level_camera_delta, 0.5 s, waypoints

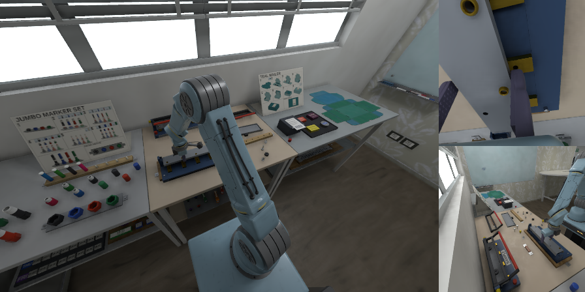R -186 601 491, 0 100 0, 38 0 -92, 62. Head -23 46. Camera 668, 0 72 70, 100 0 0

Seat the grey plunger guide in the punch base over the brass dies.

R527501510500500500500 E500500
